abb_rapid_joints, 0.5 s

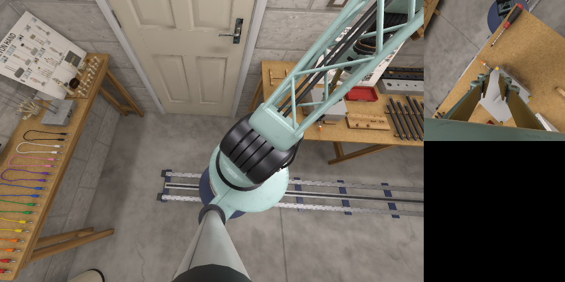R joints 93 38 122 -25 30 37, -68 -593 980, -21 14 -97, 93 -27 -24, 28. Torso joints 224. Base. Head -45 69. Camera 20 170 1627, 26 -26 -93, -71 -71 0
MoveAbsJ [92.5,38.3,121.7,-25.1,30.2,37.0], vmax, fine, tool0;
g_MoveTo 28.5;
Set_torso [224.2];
Set_base [0.0,0.0,0.0];
Set_head [-45.1,68.7];

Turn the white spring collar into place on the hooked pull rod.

MoveAbsJ [92.3,39.3,127.9,-48.6,25.8,26.8], vmax, fine, tool0;
